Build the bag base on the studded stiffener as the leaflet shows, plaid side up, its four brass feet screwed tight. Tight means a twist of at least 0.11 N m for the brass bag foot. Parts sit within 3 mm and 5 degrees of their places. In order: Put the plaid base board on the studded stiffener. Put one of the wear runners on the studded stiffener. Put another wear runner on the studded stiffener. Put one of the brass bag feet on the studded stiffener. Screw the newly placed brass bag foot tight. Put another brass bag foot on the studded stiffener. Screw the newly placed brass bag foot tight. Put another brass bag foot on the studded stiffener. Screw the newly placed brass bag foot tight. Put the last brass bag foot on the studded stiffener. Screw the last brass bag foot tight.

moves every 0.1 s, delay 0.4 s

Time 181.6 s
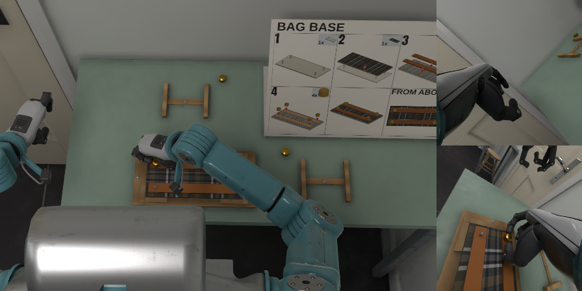C567 R459820377500600500415500552008t510531606i527563608m507545569e540782325 L401796393509591541481542411019t517477606i517430608m506457574e337749304

Rt506506498
Rt506505497i495493496
Rt507505497
Rt508505497i495493496
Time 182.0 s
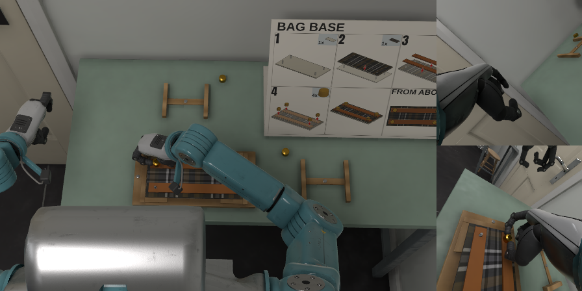C567 R459820377500600500415500552001t509536606i527558608m507545569e539782325 L401796393509591541481542411019t517477606i517430608m506457574e337749304

Rt509505497i496493496
R500501499t509506497i496493496
Rt509506497
Rt509506497
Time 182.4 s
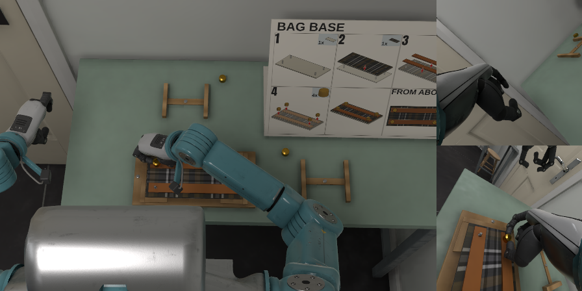C567 R459820377500600500415500552001t511535606i524559609m507545569e539782325 L401796393509591541481542411019t517477606i517430608m506457574e337749304

Rt506497500i499501499
Rt506496500i499504500
Rt505495500i499506500
Rt500498500i501504500
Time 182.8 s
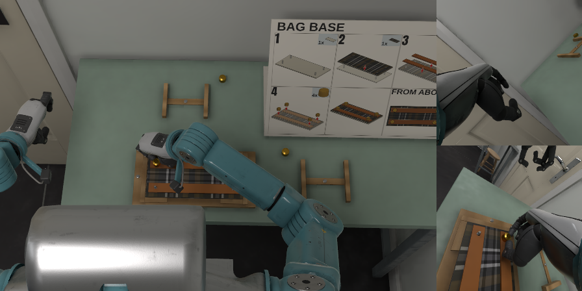C567 R460820378500600500415500552002t514535606i519559608m507545569e540781325 L401796393509591541481542411019t517477606i517430608m506457574e337749304

Rt494499500i506501500
Rt489501500i509498500
Rt489502500i510496500
Rt493503500i505495500
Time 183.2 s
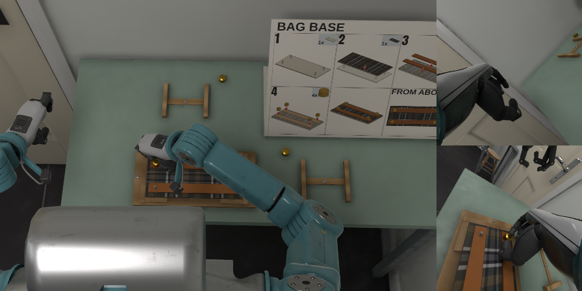C567 R459820377500600500415500552009t520530606i518563608m507545569e540782325 L401796393509591541481542411019t517477606i517430608m506457574e337749304

Rt500506499i500493499
Rt505509498i496491497
Rt506509498i495491497
Rt506506499i495493497
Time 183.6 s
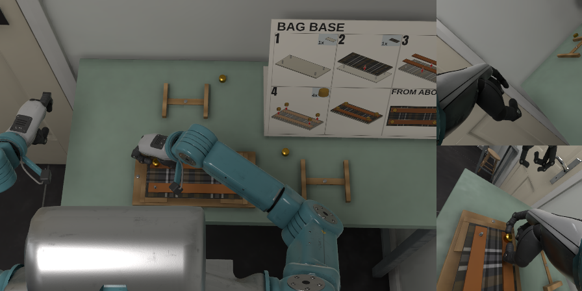C567 R459820377500600500415500552006t508531606i528561608m507545569e539782325 L401796393509591541481542411019t517477606i517430608m506457574e337749304

Rt506505498
Rt507505497i494493495
Rt508505496i495493495
Rt509505496i495493495
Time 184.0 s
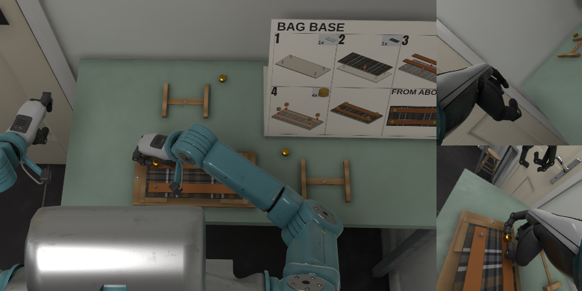C567 R459820377500600500415500552000t509536606i528557609m507545569e539782325 L401796393509591541481542411019t517477606i517430608m506457574e337749304

Rt509506497i496493496
Rt510506497
hold
hold
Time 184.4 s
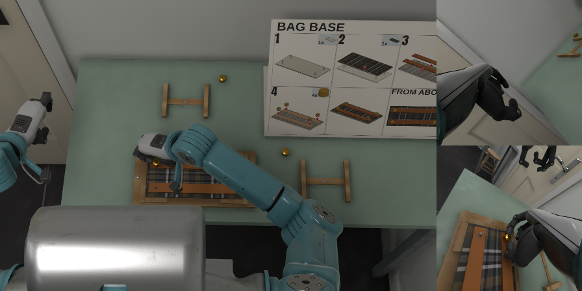C567 R459820377500600500415500552002t511535606i524559609m507545569e539782325 L401796393509591541481542411019t517477606i517430608m506457574e337749304

Rt506503498i500496498
Rt506498499i499502499
Rt506495500i499506500
Rt505496500
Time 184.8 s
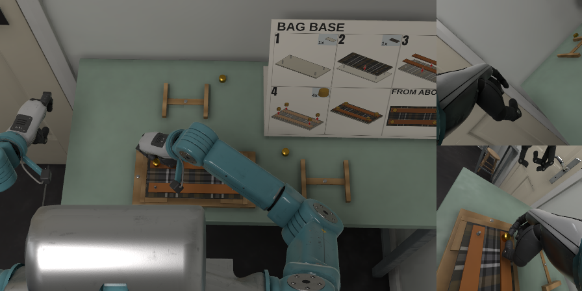C567 R460820378500600500415500552002t514535606i519559608m507545569e540781325 L401796393509591541481542411019t517477606i517430608m506457574e337749304

Rt501497500
Rt498499500
Ri501501500
Rt501500500i500501500
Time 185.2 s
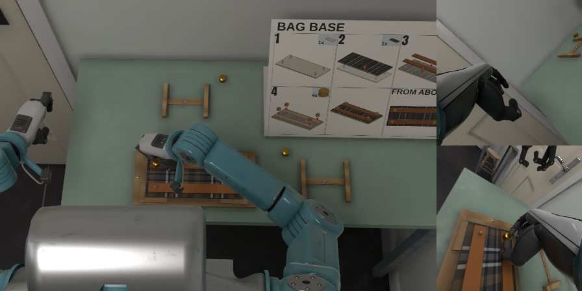C567 R460820377500600500415500552007t520531606i518563608m507545569e540782325 L401796393509591541481542411019t517477606i517430608m506457574e337749304

Rt499499501m500499503
Ri499501500m500499504
Rm500499504
Rt499499500i499501500
R499499499
hold
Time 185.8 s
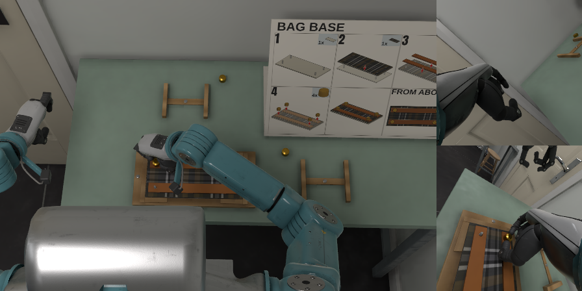C567 R459820377500600500415500552010t519530606i518565608m507545570e539782325 L401796393509591541481542411019t517477606i517430608m506457574e337749304

hold
hold
Rt500505500i501495500
hold
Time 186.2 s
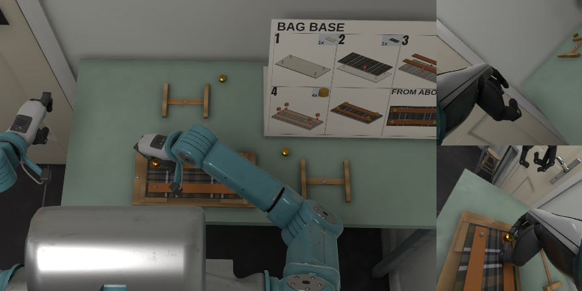C567 R459820376500600500415500552011t518528606i517566608m507544574e539782325 L401796393509591541481542411019t517477606i517430608m506457574e337749304

Ri501495500
Rt500499500
Rt501504497i501493496m500500499
Rt501512493i502487492m500500497
Rt502519490i503483489
Rt502518491m500500497
Rt502519490i504481489m500500497
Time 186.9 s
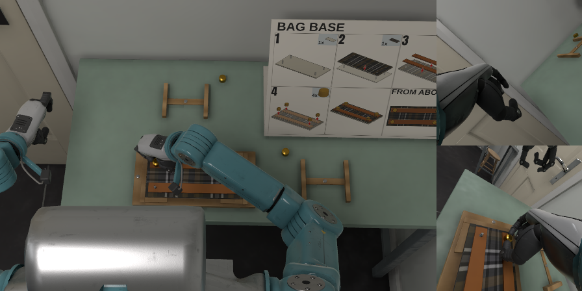C567 R459820376500600500415500552006t517531607i518561608m507544574e539782325 L401796393509591541481542411019t517477606i517430608m506457574e337749304

Rm500500497
Ri503481488m500500497
Rt502519489m500500497
hold
Rm500500497
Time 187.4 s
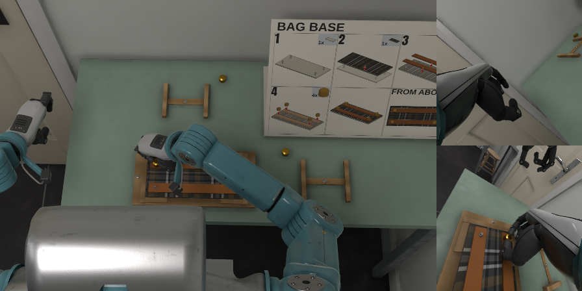C567 R459820376500600500415500552004t518533606i519560608m507544570e539782325 L401796393509591541481542411019t517477606i517430608m506457574e337749304

R500500500500506500500
R500501500500515500500
R500501500500521499500m500501498
R501501500500523499500
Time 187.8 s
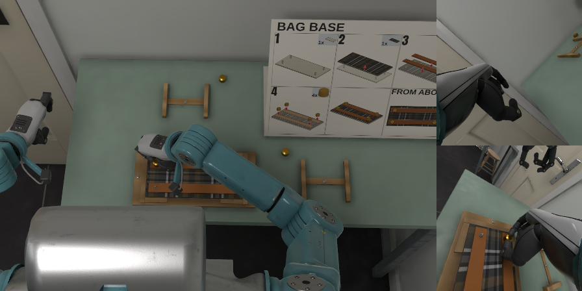C567 R459820376500600500415500552004t518533606i518560608m507544566e539782325 L401796393509591541481542411019t517477606i517430608m506457574e337749304

R501501500500523500500
R501501499500523500500
R501501499500523500500e486508492
R501501500500523500500
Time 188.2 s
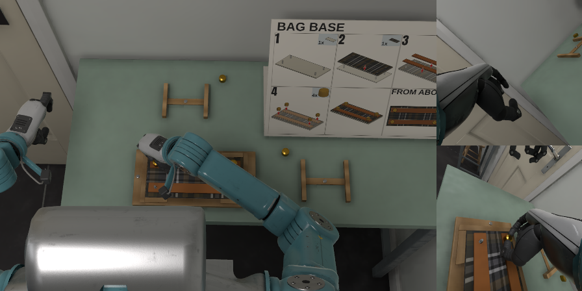C567 R459820376500600500429500570004t517533606i518560608m507544563e538784322 L401796393509591541481542411019t517477606i517430608m506457574e337749304

R501501500500518499500
R501501500500509499500
hold
hold
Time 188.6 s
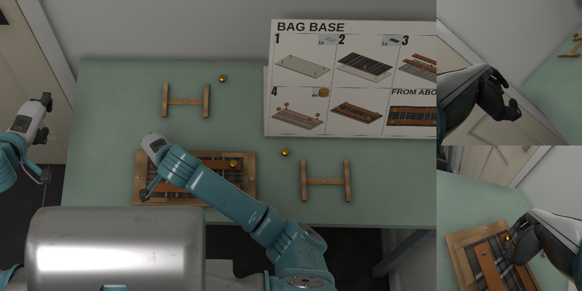C567 R459820376499600500456500590004t516533606i518560608m507545563e532788318 L401796393509591541481542411019t517477606i517430608m506457574e337749304

Rt503510495i502489494
Rt500499500i500499500
Ri500501500
Rt500498500i500502500
Rt500497501i500502500
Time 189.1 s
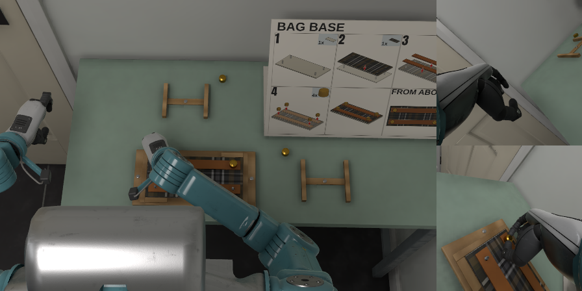C567 R459820376500600500467500594004t515533606i518560608m507545563e529790316 L401796393509591541481542411019t517477606i517430608m506457574e337749304

R500500500t499497500i499503500
Rt499497500i499504500
Ri499504500
hold
Rt502500500m500499505
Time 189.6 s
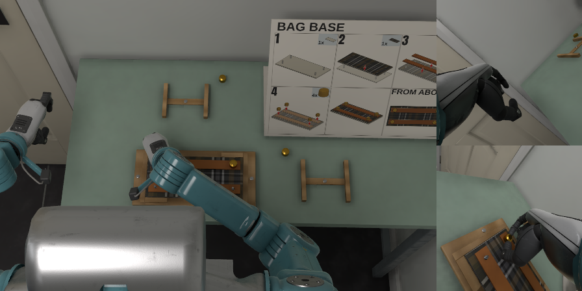C567 R460820376500600500467500594008t515531606i519562608m507545563e529790316 L401796393509591541481542411019t517477606i517430608m506457574e337749304

Rm500499506
Rt502500500i500499499m500500506
Rm500500506
Rt501500500m499500505
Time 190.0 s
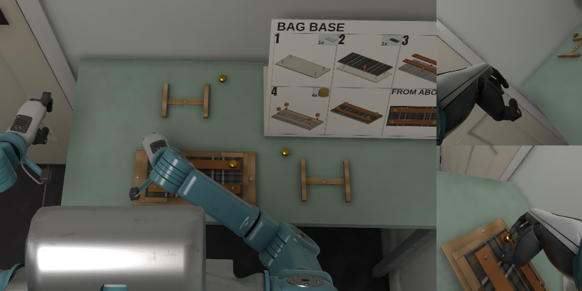C567 R460820376500600500467500594013t514528606i517567608m507545563e529790316 L401796393509591541481542411019t517477606i517430608m506457574e337749304

Rm499500504
R500500500500496500500m500500502
R500500500500489500500
R500500501500482500500m500500501
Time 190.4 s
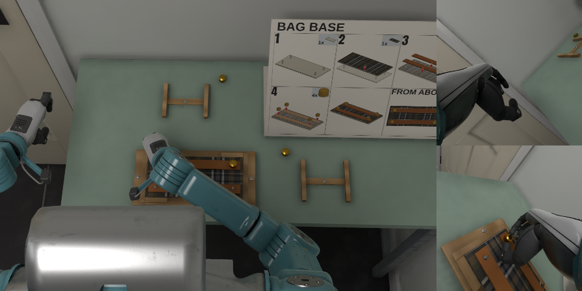C567 R460820376500600500467500594012t516528606i517566608m507544570e529790316 L401796393509591541481542411019t517477606i517430608m506457574e337749304

R500500501500475500500
R500501501500472500500
R500501501499471501500
R500500501499474501500
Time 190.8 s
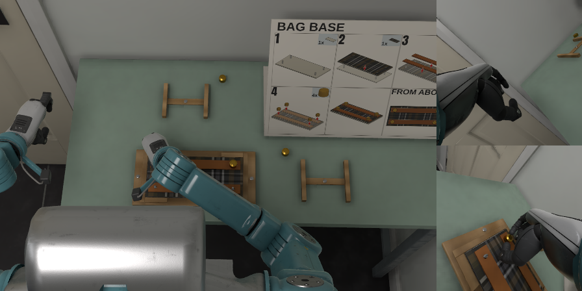C567 R460820376500600500460500592012t517528606i517566607m506544574e530789317 L401796393509591541481542411019t517477606i517430608m506457574e337749304

R500500501500480501500
R500500501500487500500
hold
hold
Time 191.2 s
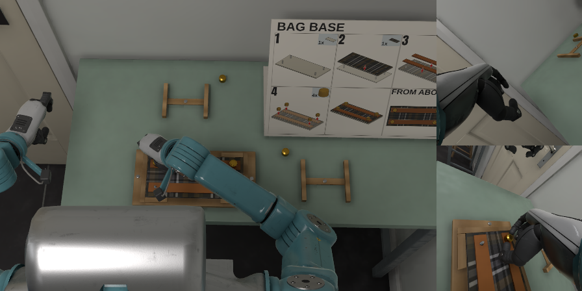C567 R459820376500600500428500569012t517528606i517566607m506544574e538785322 L401796393509591541481542411019t517477606i517430608m506457574e337749304

hold
R500499499
hold
hold
